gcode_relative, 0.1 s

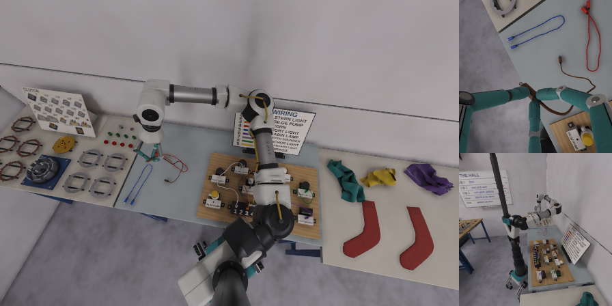R 508 18 395, 9 33 -94, -25 -91 -34, 9, tips 0 -16 200, 7 3 199, -8 3 199. Base. Camera 33 -44 1101, 38 -27 -89, -59 -81 0

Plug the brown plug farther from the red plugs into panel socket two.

G91 G1 X0.0 Y0.0 Z0.0 A0.0 B0.0 C0.0 S0.0
